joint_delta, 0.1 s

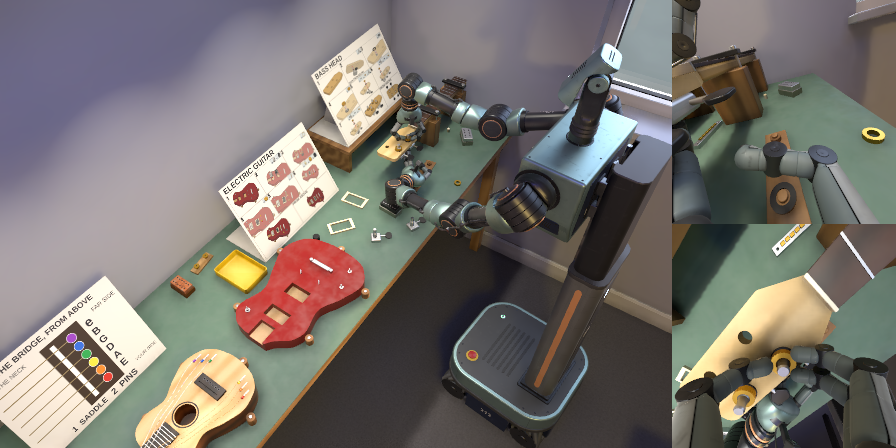R joints 62 -12 41 -6 -103 138, 673 -118 143, 0 -1 -100, -62 -78 1, 16, tips 0 -19 129, 12 14 130, -12 14 131. L joints 34 -13 40 71 -73 -29, 583 -127 61, 8 -98 -19, -96 -2 -28, 56, tips 0 -28 106, 12 -102 130, -12 -100 131. Torso joints 707. Base. Camera -264 1227 1497, 48 -47 -74, -75 -66 -6

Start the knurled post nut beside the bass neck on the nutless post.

R501499496497503771485t500503499i500497499m500497499 L496500509498501495502t500500500i500495495m500500500 B500500500
